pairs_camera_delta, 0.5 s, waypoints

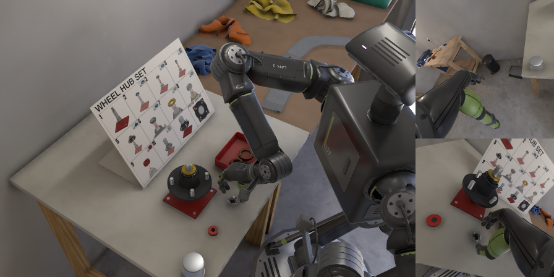R 77 162 1156, -1 68 73, -76 -48 44, 46, tips 15 17 124, 24 77 125, 6 77 125, -10 41 66, -21 39 59. L 96 335 739, 0 69 72, 99 -11 11, 96, tips 15 12 123, 21 -106 124, 4 -106 125, -13 -107 122, -28 -104 102. Base. Camera 989, 0 -69 -72

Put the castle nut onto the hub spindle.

R: position x=-1 y=+17 z=+16 rotation rx=+0.2 ry=+7.7 rz=+7.8 grip=+1 thumb thumb_x=+0 thumb_y=+0 thumb_z=+0 index index_x=-1 index_y=+1 index_z=+0 middle middle_x=+0 middle_y=+0 middle_z=+0 ring ring_x=+0 ring_y=+0 ring_z=+0 little little_x=+0 little_y=+0 little_z=-1 | L: position x=+0 y=+0 z=+0 rotation rx=-0.1 ry=+0.0 rz=+0.0 | base forward=+0 left=+0 turn_left=+0.0
